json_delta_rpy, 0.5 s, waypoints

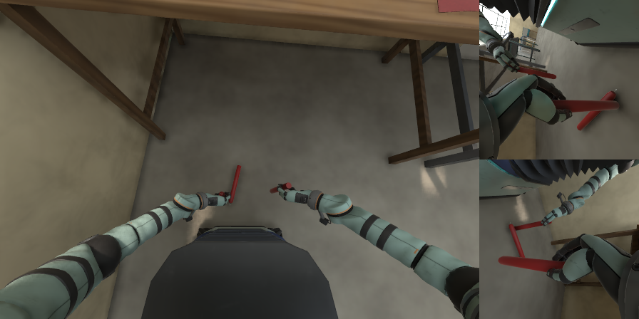R 386 -172 278, 49 17 -86, -2 98 19, 17, tips 13 24 104, 17 52 105, 3 54 105. L 365 74 171, 39 -17 -91, 15 98 -12, 17, tips 13 -23 104, 18 -53 105, 3 -52 105. Base. Head 0 46. Camera 324 0 1015, 23 0 -97, 0 -100 0

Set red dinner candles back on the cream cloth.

{"right": {"position": {"x": 0.1, "y": 0.8, "z": 0.4}, "rotation": {"roll": -0.3, "pitch": 0.0, "yaw": -0.1}, "grip": 0.01, "thumb": {"thumb_x": 0.5, "thumb_y": 12.1, "thumb_z": -3.1}, "index": {"index_x": -0.6, "index_y": -8.1, "index_z": -2.3}, "middle": {"middle_x": 0.7, "middle_y": -4.7, "middle_z": -1.5}}, "left": {"position": {"x": -10.3, "y": -37.3, "z": 0.0}, "rotation": {"roll": -0.2, "pitch": -0.5, "yaw": -11.3}, "grip": 0.03, "thumb": {"thumb_x": 1.2, "thumb_y": -14.7, "thumb_z": -4.1}, "index": {"index_x": -0.9, "index_y": 11.4, "index_z": -3.6}, "middle": {"middle_x": -0.2, "middle_y": 3.4, "middle_z": -1.3}}, "base": {"forward": -0.4, "left": 0.0, "turn_left": 0.0}}
